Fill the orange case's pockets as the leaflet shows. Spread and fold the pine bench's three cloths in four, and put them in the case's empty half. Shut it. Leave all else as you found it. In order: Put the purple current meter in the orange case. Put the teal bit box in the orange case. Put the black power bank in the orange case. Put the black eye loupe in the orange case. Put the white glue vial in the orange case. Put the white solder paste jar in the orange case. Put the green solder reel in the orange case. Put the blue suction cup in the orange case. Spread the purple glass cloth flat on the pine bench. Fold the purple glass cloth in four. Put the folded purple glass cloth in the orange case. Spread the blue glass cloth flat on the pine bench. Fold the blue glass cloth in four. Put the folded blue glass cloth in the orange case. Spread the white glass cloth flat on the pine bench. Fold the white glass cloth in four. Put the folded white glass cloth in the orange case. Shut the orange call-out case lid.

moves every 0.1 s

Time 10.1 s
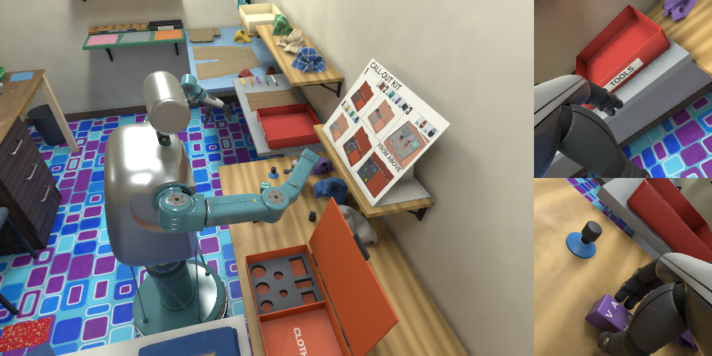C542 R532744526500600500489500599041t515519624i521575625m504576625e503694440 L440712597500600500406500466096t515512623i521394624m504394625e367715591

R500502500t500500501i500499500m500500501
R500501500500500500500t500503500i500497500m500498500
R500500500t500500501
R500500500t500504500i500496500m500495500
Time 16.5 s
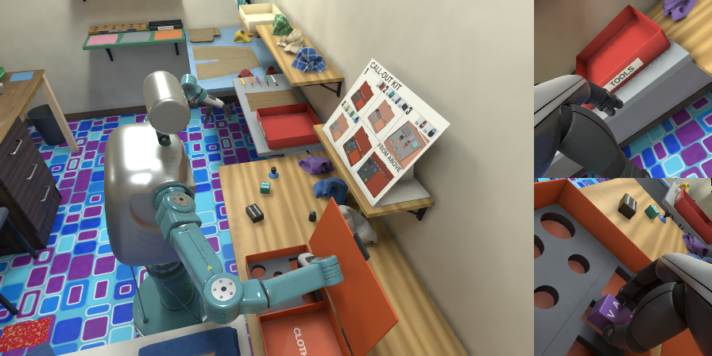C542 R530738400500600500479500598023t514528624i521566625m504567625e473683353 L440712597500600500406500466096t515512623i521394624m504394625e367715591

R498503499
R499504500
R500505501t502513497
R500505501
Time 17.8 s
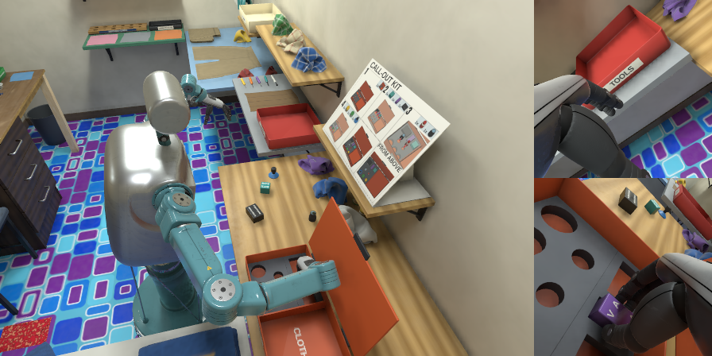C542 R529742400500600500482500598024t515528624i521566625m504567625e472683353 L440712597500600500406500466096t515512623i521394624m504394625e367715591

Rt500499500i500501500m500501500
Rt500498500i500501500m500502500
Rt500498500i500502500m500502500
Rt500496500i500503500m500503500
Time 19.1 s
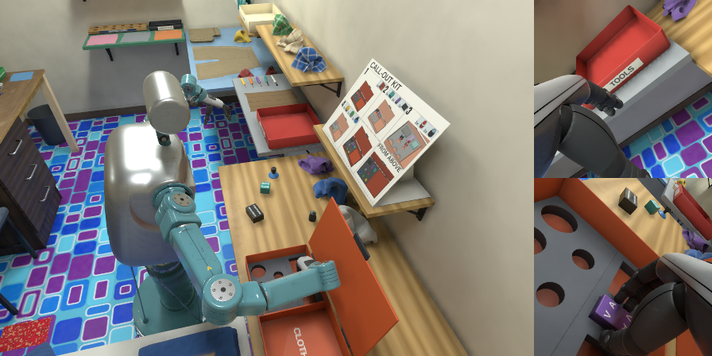C542 R529742400500600500482499598033t515523624i521571625m504571625e472683353 L440712597500600500406500466096t515512623i521394624m504394625e367715591

R500500500
R500496500t499496501i500502501m500502501
R500490500t499493501
R500480500t499494501
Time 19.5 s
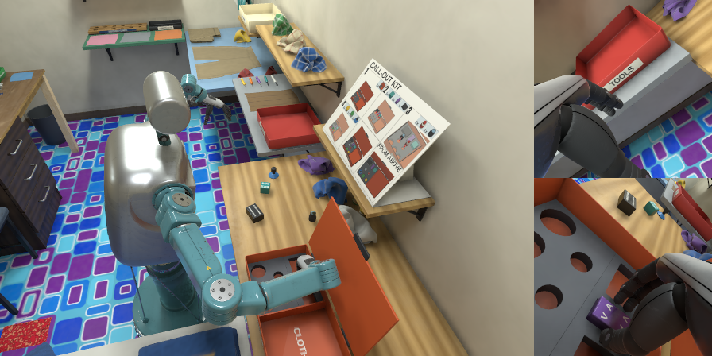C542 R529739400499600500482499598036t515521624i521572625m504572625e472683352 L440712597500600500406500466096t515512623i521394624m504394625e367715591

R500472501i500502500m500502500
R499469504500501500500m500501500
R497470509500503500500t500499500i500502500m500502500
R494479517500509500500t500498500i500502500m500502500
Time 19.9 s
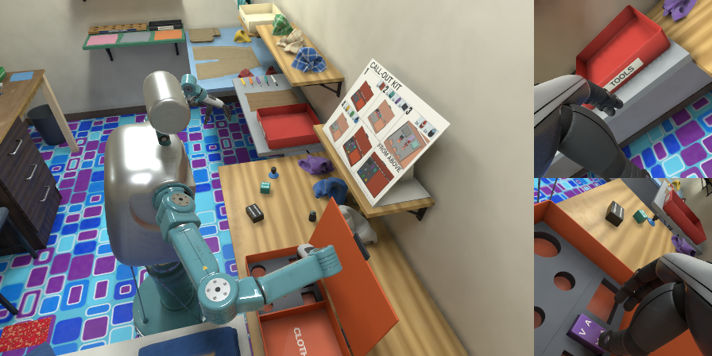C542 R528727403500600500485500599039t515520625i521574625m504574625e471681352 L440712597500600500406500466096t515512623i521394624m504394625e367715591

R492488525500514500500i500502500m500502500
R491494530500517500500t500497500i500503500m500503500
R490496533500518500500i500502500m500502500
R490497534500518500500t501497500i500503500m500503500
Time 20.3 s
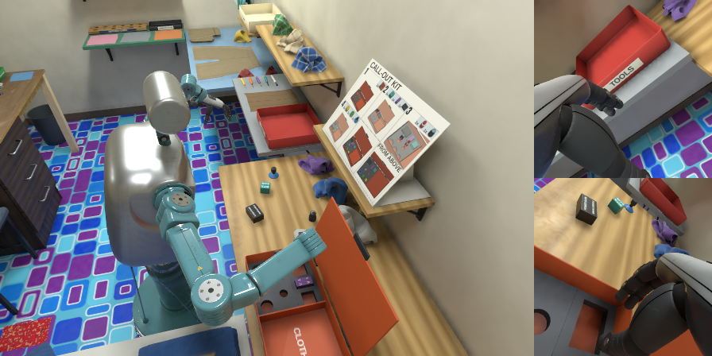C542 R524725415500600499509501600045t515517625i521577625m504577625e468679350 L440712597500600500406500466096t515512623i521394624m504394625e367715591

R490497533501518500500
R490497533501518500500t500497500i500503500m500503500
R489497533501518500500
R490497534500518500500t500496500i500503500m500503500
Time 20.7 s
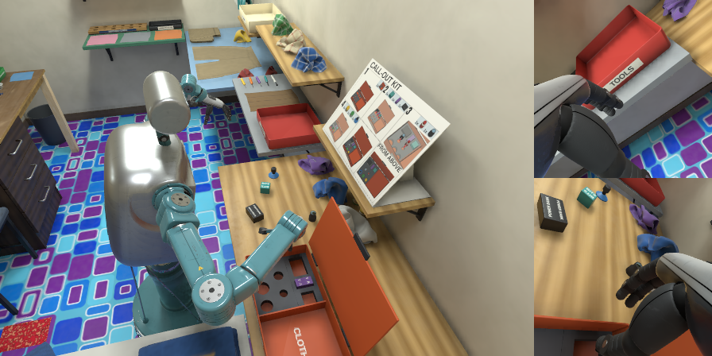C542 R520723429500600500534500594051t515514625i521580625m504580625e469679350 L440712597500600500406500466096t515512623i521394624m504394625e367715591

R490497534500518500500t500498500i500502500e514501507
R490499535500518500500t500497500i500503500m500503500e519503512
R490499535501518500500
R489502537501518500500
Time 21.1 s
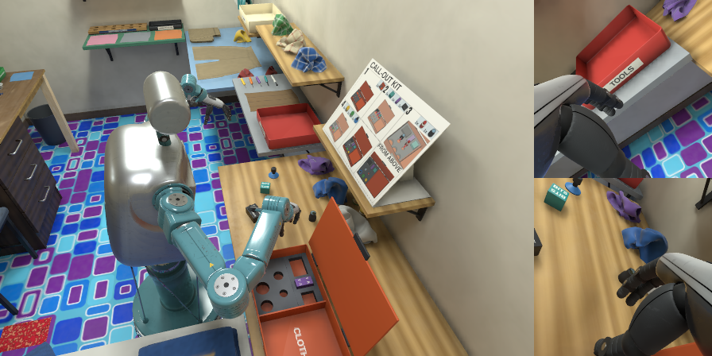C542 R516723444500600499557500582057t515511625i521583625m504583625e476681355 L440712597500600500406500466096t515512623i521394624m504394625e367715591

R489502539500518500500
R489503540500519500500
R489503540501519500500
R489503540501518500500
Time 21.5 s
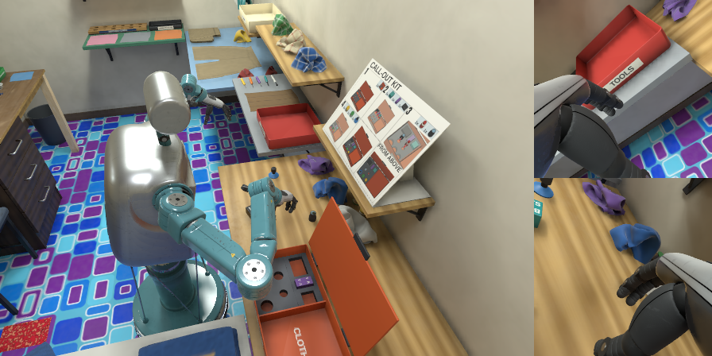C542 R512724460500600500577500564057t515511625i521583625m504583625e491686369 L440712597500600500406500466096t515512623i521394624m504394625e367715591

R489503540500518500500e534509555
R490504540500518500500e530507560
R490504540500518499500e525507563
R489505540500518499500e519507565
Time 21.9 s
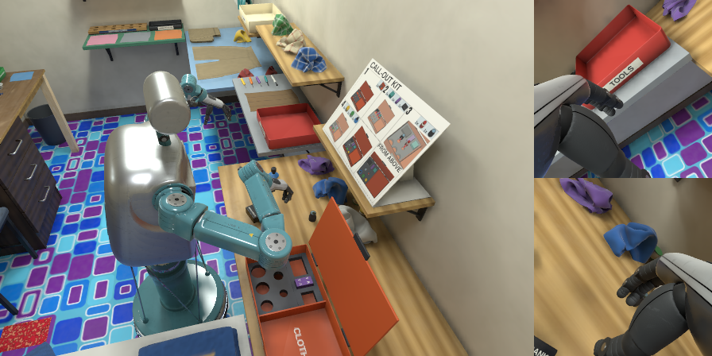C542 R508726477500600500591500543057t515511625i521583625m504583625e504690393 L440712597500600500406500466096t515512623i521394624m504394625e367715591

R489504540500518500500e514500564
R488504540500518500500e509490562
R489504540500518500500e504482561
R489504540500518500500e499479559
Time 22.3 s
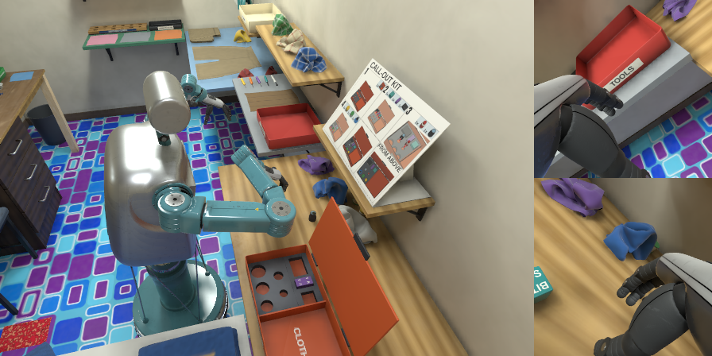C542 R503728494500600499598500518057t515511625i521583625m504583625e508686420 L440712597500600500406500466096t515512623i521394624m504394625e367714591

R489504539500518500500e494479558
R489504539501517500500e490480554
R490506538501517499500e485488552
R492510532500514499500e484500543
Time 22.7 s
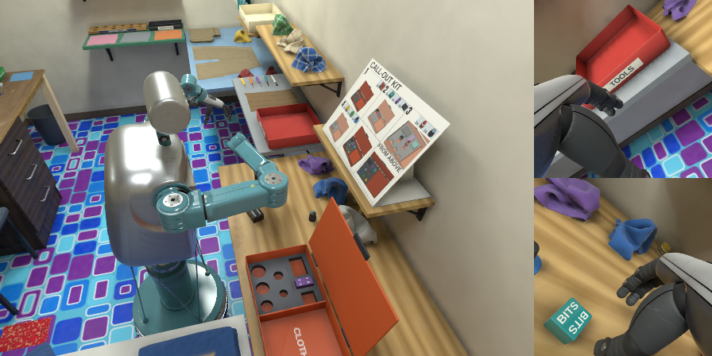C542 R499730510500600499600500492057t515511625i521583625m504583625e504679443 L440712597500600500406500466096t515512623i521394624m504394625e367715591

R493515525500511500500e486509531
R496520516e491512518
R498523509501502500500e494513509
R499522505e497512504
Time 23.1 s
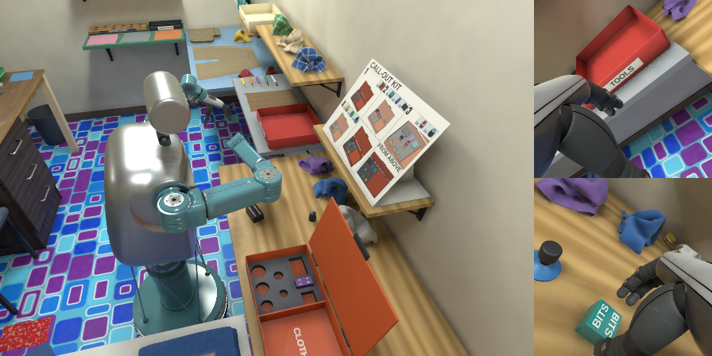C542 R497738516500600499599500485057t515511625i521583625m504583625e500683452 L440712597500600500406500466096t515512623i521394624m504394625e367715591

R499520503
R499514502
R500509501
hold
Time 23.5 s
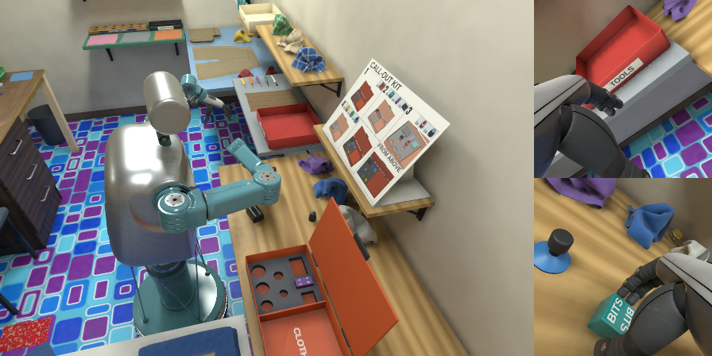C542 R497744516500600500599500485057t515511625i521583625m504583625e499687453 L440712597500600500406500466096t515512623i521394624m504394625e367715591

R500501500
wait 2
R501499501t500502500i500499500m500499500
R502498501t500506500i500496500m500498500
Rt500505500i500495500m500495500
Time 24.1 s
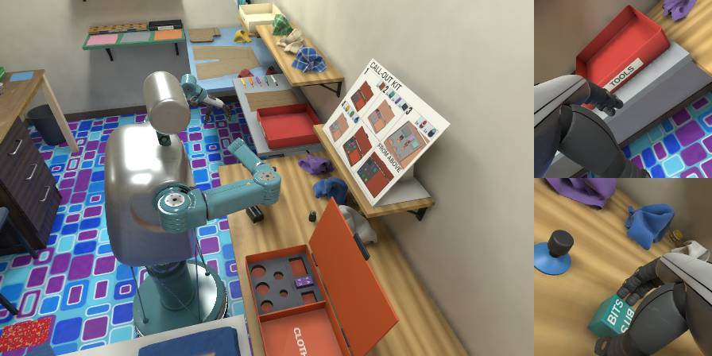C542 R498743517500600500599500485052t515514625i521581625m504582625e499687453 L440712597500600500406500466096t515512623i521394624m504394625e367715591

Rt500505500i500495500m500495500
Rt500504500i500495500m500495500
Rt500504500i500495500m500495500
Rt500504500i500495500m500495500
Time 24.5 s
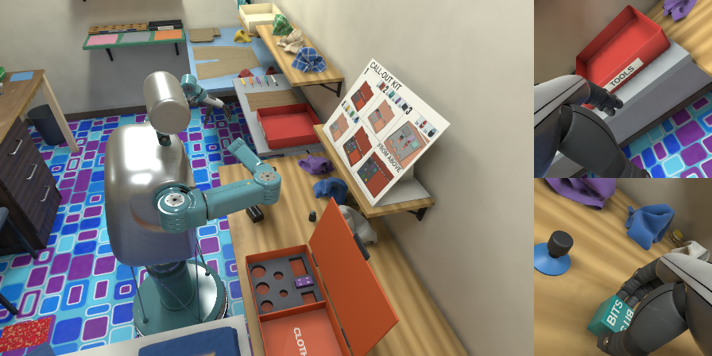C542 R498743517500600500599500485041t515519625i521574625m504575625e499687453 L440712597500600500406500466096t515512623i521394624m504394625e367715591

Rt500504500i500495500m500495500
Rt500504500i500495500m500495500
Rt500500499i500500499m500495500
Rt500505499i500498499m500499499
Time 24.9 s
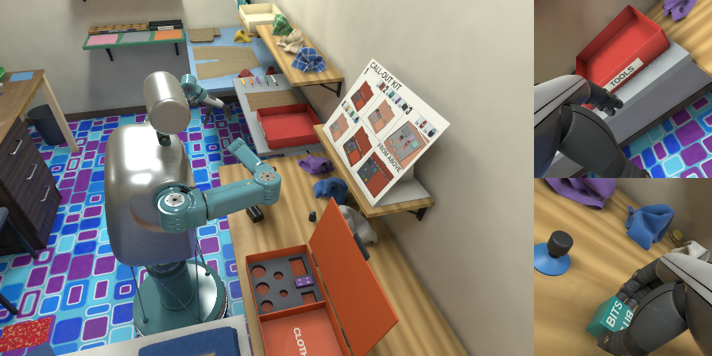C542 R498743517500600500599500485038t515519625i521572625m504571626e499687453 L440712597500600500406500466096t515512623i521394624m504394625e367715591

Rt501511498i500495499m500499499
Rt501516497i500492499m500498499
Rt501514498m500496499
Ri499491499m500495499
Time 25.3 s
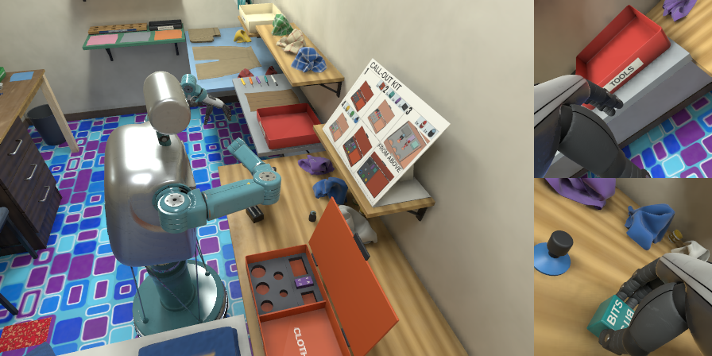C542 R498743517500600500599500485035t515522624i521572625m504573625e499687453 L440712597500600500406500466096t515512623i521394624m504394625e367715591

Ri499491498
hold
hold
R500496500
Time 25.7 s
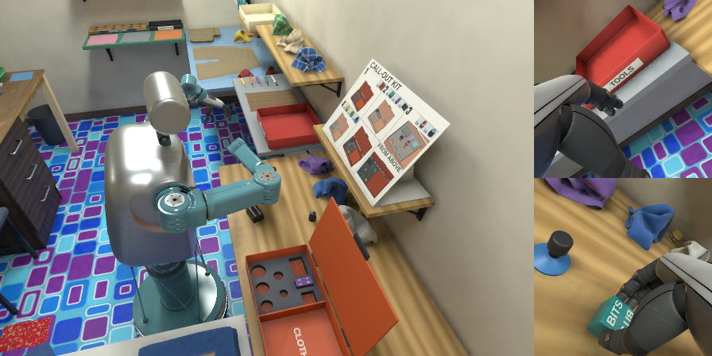C542 R498743517500600500599500485035t515521625i521571625m504572625e499687453 L440712597500600500406500466096t515512623i521394624m504394625e367715591

R500489499
R501480498
R501473496e503483496
R503471487500499500500e507473489
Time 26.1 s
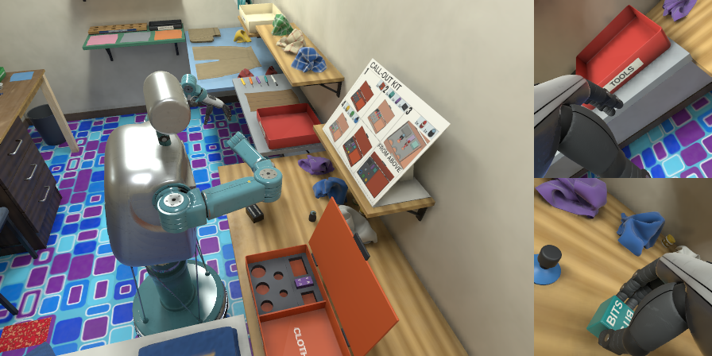C542 R498734515500600500599500485035t515521625i521571625m504572625e500683452 L440712597500600500406500466096t515512623i521394624m504394625e367715591

R506474476500498500500e511464478
R509482464500497500500e513460466
R511488457500496500500e513465457
R511493453499495501500e513484451
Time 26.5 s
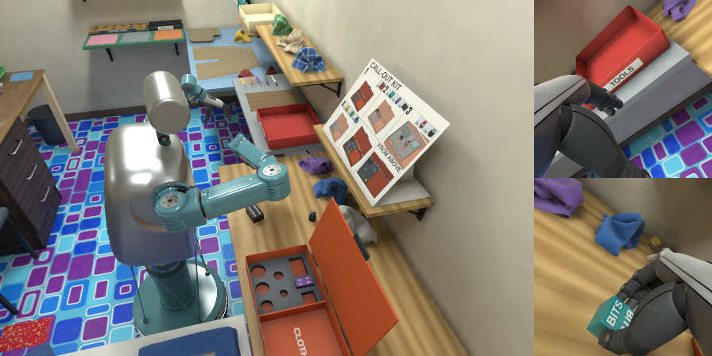C542 R502727500501600501600499490035t515521625i521571625m504572625e505668439 L440712597500600500406500466096t515512623i521394624m504394625e367715591

R511494453499495501500
R512494453499495500500
R512494453500496500500
R512494453500496500500
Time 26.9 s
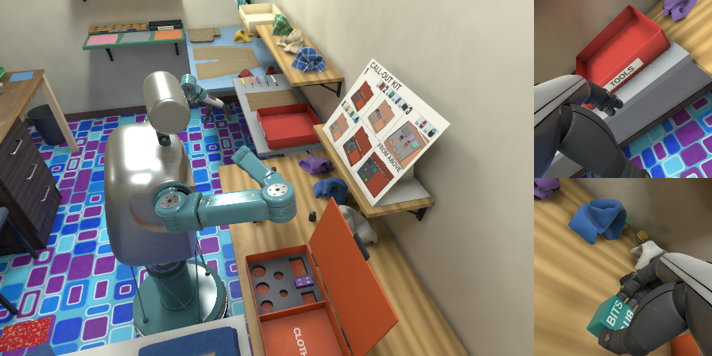C542 R506725480500600501600500497035t515521625i521571625m504572625e508667417 L440712597500600500406500466096t515512623i521394624m504394625e367715591

R511494453499495500500
R511494453499495500500e489497440
R511494453499495501500e483498438
R512494453500496501500t500513497e477502438
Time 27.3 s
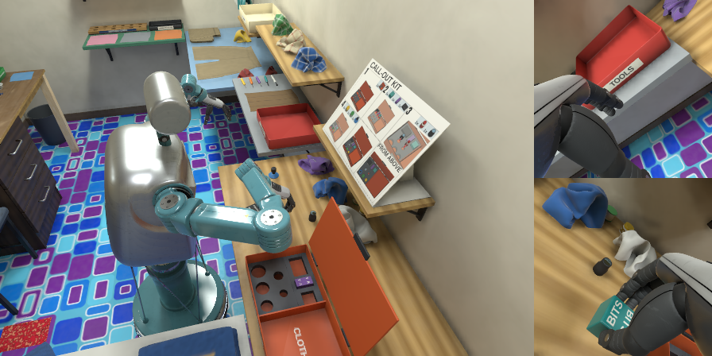C542 R511722461500600500600500505035t515521625i521571625m504572625e503666391 L440712597500600500406500466096t515512623i521394624m504394625e367715591

R512494453500496500500e471504440
R511494453499496500500
R511494454499495500500
R512496454500496500500
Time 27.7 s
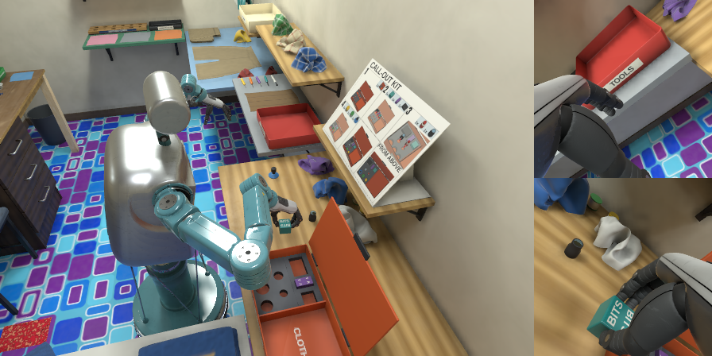C542 R516720441500600500599500511035t515521624i521571625m504572625e490669367 L440712597500600500406500466096t515512623i521394624m504394625e367715591

R513497453500496500500
R514499453500497500500
R514500453500497500500
R514501453499497500500
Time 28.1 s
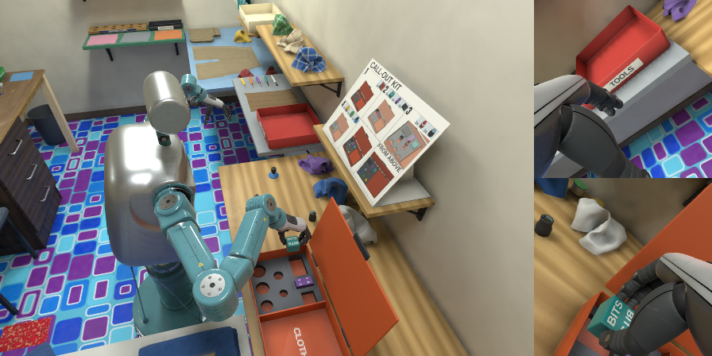C542 R521720421500600500599500516035t515521624i521571625m504572625e470675351 L440712597500600500406500466096t515512623i521394624m504394625e367715591

R514501453
R515501454500498499500
R515502454500497500500e466511489
R514502453500497500500e472511492
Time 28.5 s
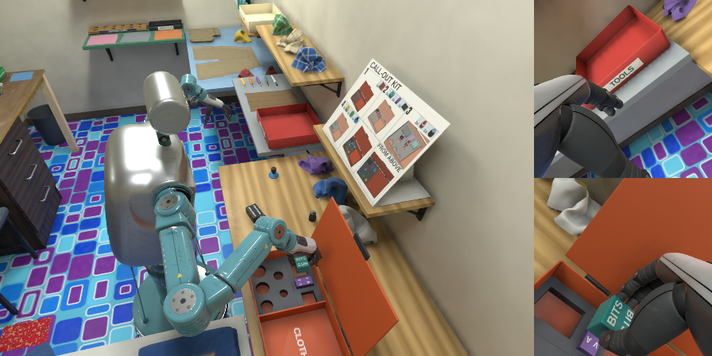C542 R527721402500600500598500520035t515521624i521571625m504572625e455680344 L440712597500600500406500466096t515512623i521394624m504394625e367715591

R514503455500498500500e478509494
R512510464500498499500e484505496
R509518475e490503497
R505523486499499500500e495502498
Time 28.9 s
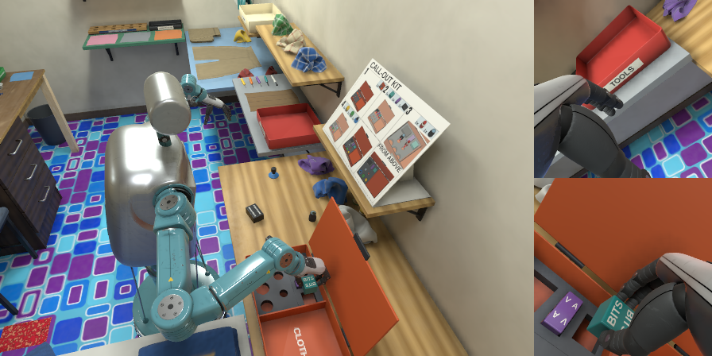C542 R532726388500600500598499522035t515521624i521571625m504572625e447682343 L440712597500600500406500466096t515512623i521394624m504394625e367715591

R502524495e499501499
R501523499e500500499
R501519500e501500499 L500500500
R501514500e501500499
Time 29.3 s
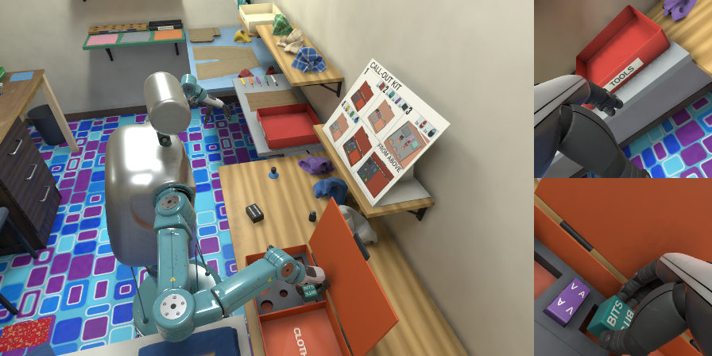C542 R532734388500600500597500522035t515521624i521571625m504571625e447682343 L440712597500600500406500466096t515512623i521394624m504394625e367715591

R500509501e501500499
Re501500500
hold
hold
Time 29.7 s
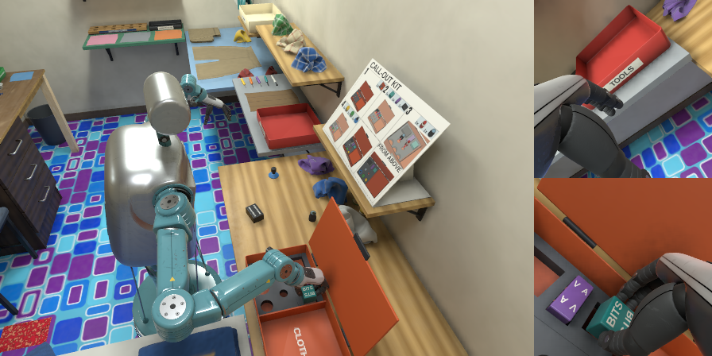C542 R532736388501600500598499522035t515520624i521570625m504570625e447683343 L440712597500600500406500466096t515512623i521394624m504394625e367715591

R501502500501500499500
R501502500501500497500
R500502500502499494500
R499502500503499491500
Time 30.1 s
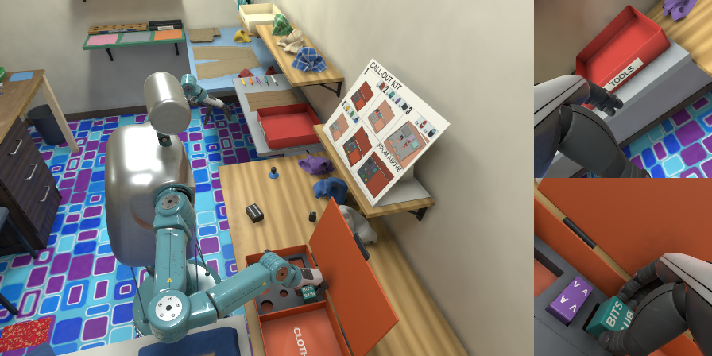C542 R532736388508600502597492523035t515520624i521570625m504570625e444683342 L440712597500600500406500466096t515512623i521394624m504394625e367715591

R499501500503499490500
R498500501502500491500
R498500501502500493500e489506499
R499500500502500496500
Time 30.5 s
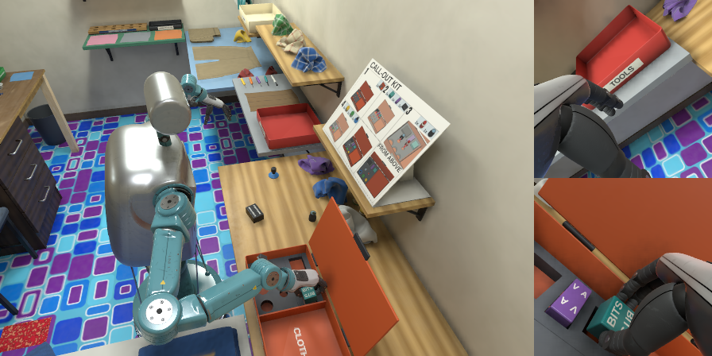C542 R532736388520598505595479522035t515520624i521570625m504571625e438685342 L440712597500600500406500466096t515512623i521394624m504394625e367715591

R500500500501499498500
hold
hold
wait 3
R499500499500501498500
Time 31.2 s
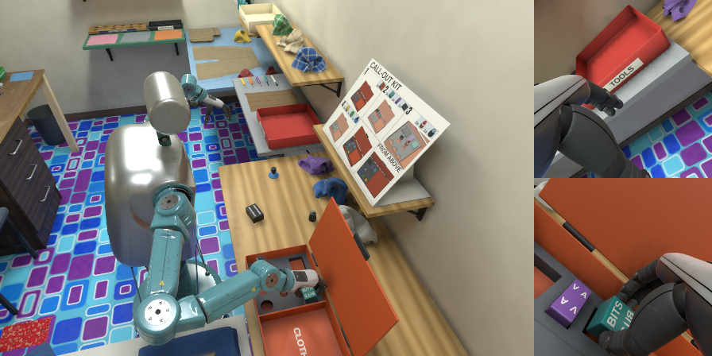C542 R532737388521598505595478523035t515520624i521570625m504571625e437686342 L440712597500600500406500466096t515512623i521394624m504394625e367715591

R498501499500501497500
R498503500501501497500
R499504500
R499504499500500499500
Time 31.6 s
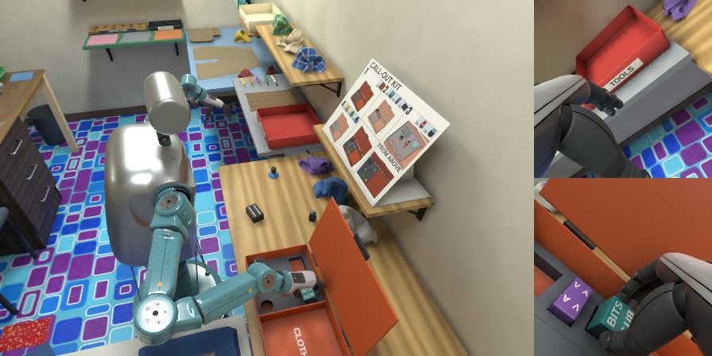C542 R531738388525597506594475521035t515520624i521570625m504571625e435687342 L440712597500600500406500466096t515512623i521394624m504394625e367715591

R500504499
R500504500
R500503500
hold
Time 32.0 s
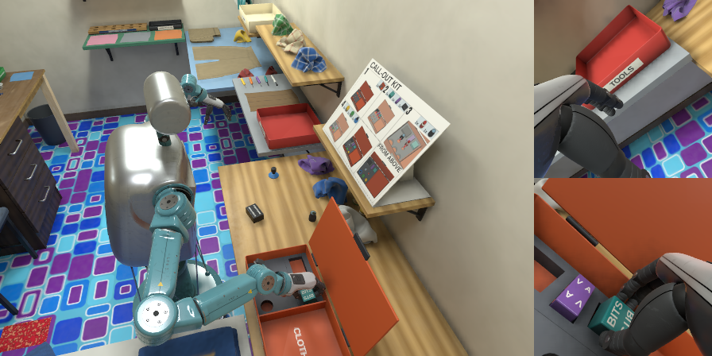C542 R531739388525597506594474522035t515520624i521570625m504571625e435687342 L440712597500600500406500466096t515512623i521394624m504394625e367715591

hold
R500500500
hold
Rt501507499i500496499m500498499
R499500500t500499500i500499500m500499500
Ri500501500m500501500
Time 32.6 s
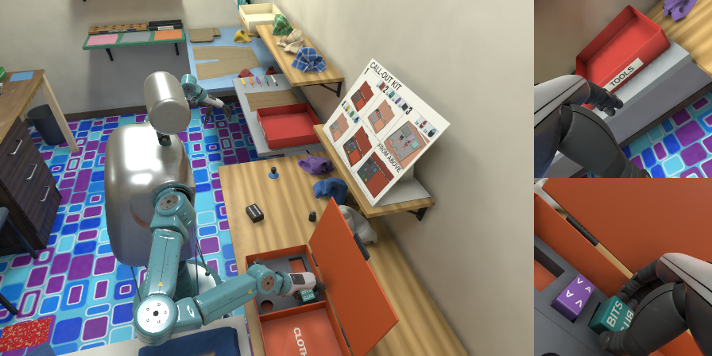C542 R531739388525597506594474522037t515519624i521571625m504572625e435687342 L440712597500600500406500466096t515512623i521394624m504394625e367715591

Rt500498500i500502500m500502500
R499499500t500498500i500502500m500503500
R498497500t500497500i500503500m500503500
R498494499i500503500m500503500
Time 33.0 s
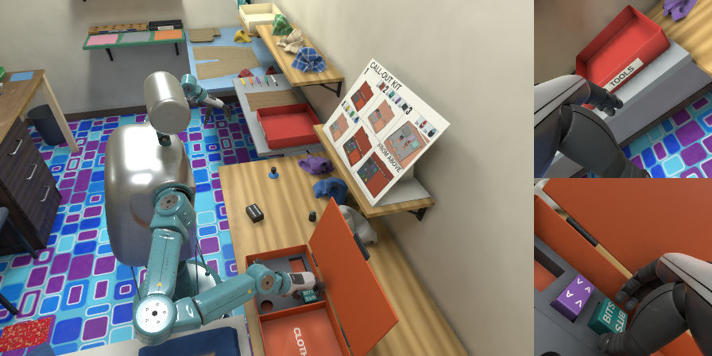C542 R530738387525597506594475522043t515517624i521574625m504575625e434687342 L440712597500600500406500466096t515512623i521394624m504394625e367715591

R498492499m500503500
R498493500
Ri500501500
hold
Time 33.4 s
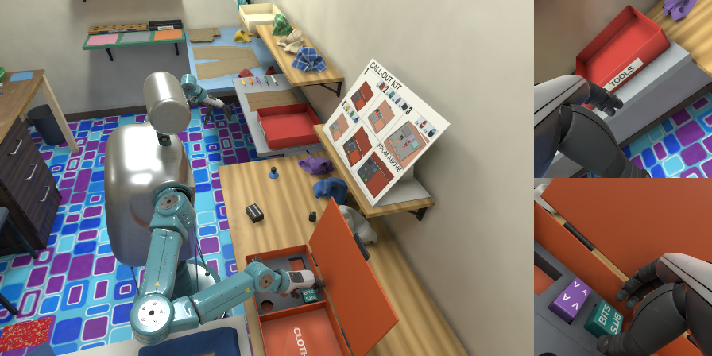C542 R530736387525597506594474522046t515516624i521577625m504578626e433686342 L440712597500600500406500466096t515512623i521394624m504394625e367715591

Rt501500500
hold
R500499500 L500499500
R500495500e502485498 L500495500e500495500
R500487500e505466497 L499487500e499488499
R500479500e507454497 L498479500e497479499
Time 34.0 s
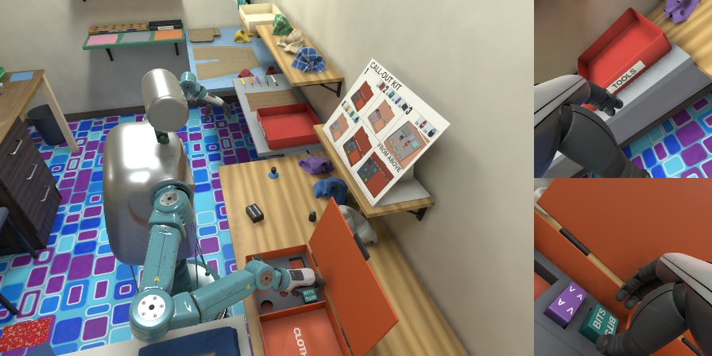C542 R530732387525597506594474522046t515516624i521577625m504578626e434680341 L440708597500600500406500466096t515512623i521394624m504394625e367712591

R499474499e506453497 L499474500e497473501
R500470500e505455498 L500471499e497469503
R500472500e504460499 L500472500e497471502
R500475500e504465499 L500475500e497473501
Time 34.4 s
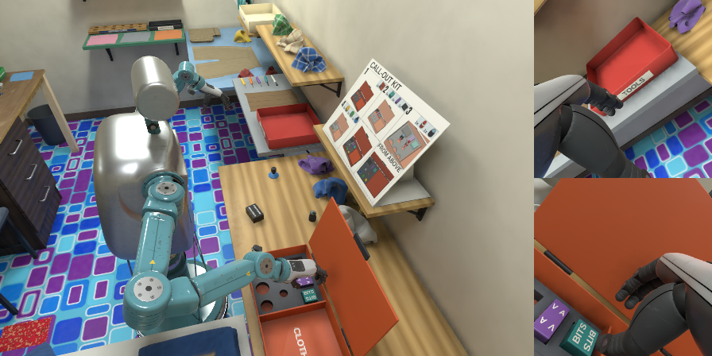C542 R530721387525597506594474522046t515516624i521577625m504578626e436661340 L440697597500600500406500466096t515512623i521394624m504394625e366700592

R500478500e504469499 L501478500e497475500
R501478500e504469500 L501478500e497475500
R501480500e505469500 L501480500e497477499
R500486501e507472500 L501485501e496481497
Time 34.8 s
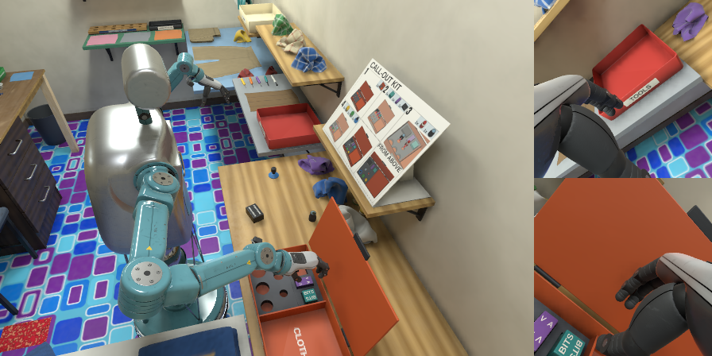C542 R530712387525597506594474522046t515516624i521577625m504578626e438648340 L440688597500600500406500466096t515512623i521394624m504394625e365689592

Re507482502
hold
R501501500
hold
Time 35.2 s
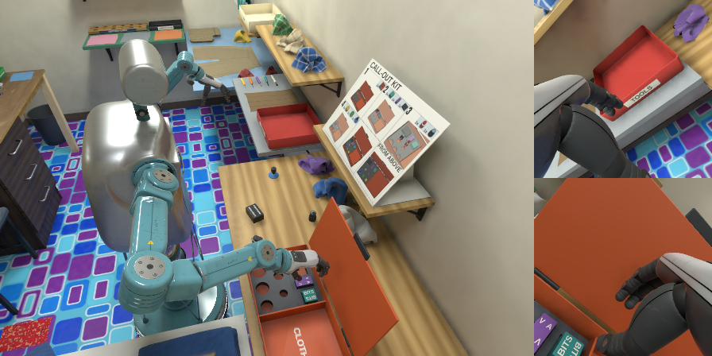C542 R530712388525597506594475522046t515516624i521577625m504578626e440644340 L440687597500600500406500466096t515512623i521394624m504394625e364687591

hold
hold
R498500506500500501500i500501500
R495501513500499502500t500499500i500502500m501502500
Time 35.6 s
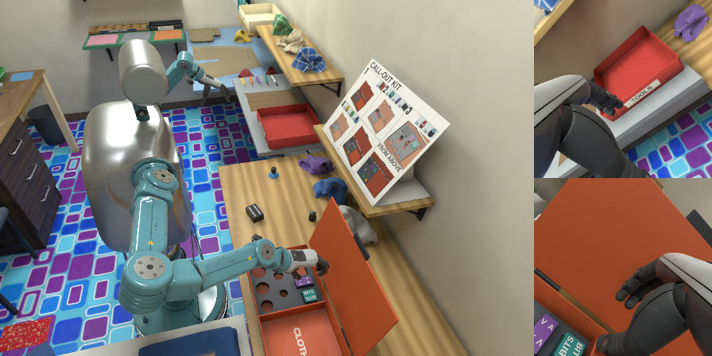C542 R529711389524597506594475522046t515516624i521577625m504578626e440644340 L440687597500600500406500466096t515512623i521394624m504394625e364687591

R491502525499498502500
R487503535499496503500t500498500i500503500m500502500
R486503542499496504500t500498500
R485504543498496505500t500497500i500502500m500502500
